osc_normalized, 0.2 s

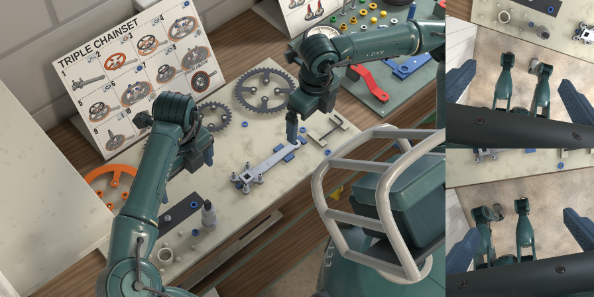R 372 -186 296, 0 0 -100, 0 -100 0, 110. L 437 117 340, 0 0 -100, 0 -100 0, 110. Base. Camera -109 496 1347, 44 -39 -81, -70 -71 -4

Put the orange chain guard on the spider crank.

[0.000, 0.000, 0.000, 0.000, 0.000, 0.000, -1.00, 0.000, 0.000, 0.000, 0.000, 0.000, 0.000, -1.00, 0.046, -0.127, 0.003]
